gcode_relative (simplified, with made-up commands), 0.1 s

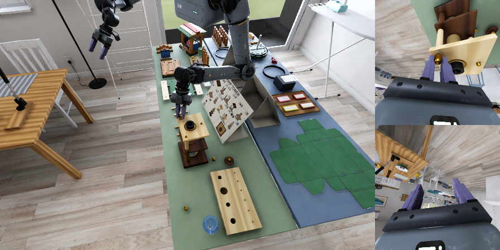R 567 -270 467, 71 -3 -71, -25 92 -29, 74. L 424 319 307, 35 24 -91, -56 83 0, 19. Base. Camera 762 813 974, -38 -50 -78, -76 64 -3

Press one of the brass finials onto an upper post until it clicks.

T2 G91 G1 X0.2 Y0.0 Z-2.1 A0.0 B0.0 C0.0 S0.1
